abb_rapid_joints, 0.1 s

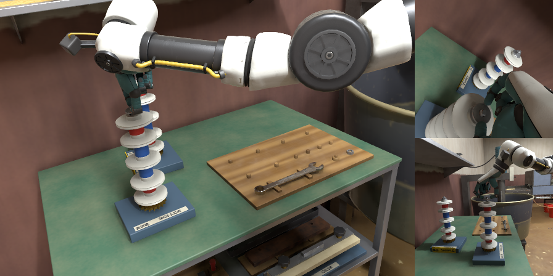R joints 67 -14 32 -36 -77 55, 714 -148 277, 0 0 -100, 75 -66 0, 16, tips 16 24 107, 18 65 108, 7 45 63, -10 43 56, -22 42 51. Torso joints 412. Base. Camera 244 372 544, 44 -77 -46, -89 -45 -10
MoveAbsJ [67.3,-14.0,31.6,-35.7,-76.5,55.0], vmax, fine, tool0;
g_MoveTo 15.9;
Set_thumb [16.0,24.2,107.0];
Set_index [17.9,65.4,107.5];
Set_middle [6.6,45.0,62.8];
Set_ring [-10.0,42.6,56.0];
Set_little [-21.9,42.1,50.9];
Set_torso [411.8];
Set_base [0.0,0.0,0.0];

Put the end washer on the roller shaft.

MoveAbsJ [66.8,-13.9,31.5,-35.8,-76.0,55.2], vmax, fine, tool0;
g_MoveTo 0.8;
Set_thumb [14.9,27.1,104.6];
Set_index [19.2,57.1,103.6];
Set_middle [6.6,45.0,62.7];
Set_ring [-10.2,42.8,55.8];
Set_little [-21.5,42.1,50.7];
Set_base [-0.1,0.1,0.0];
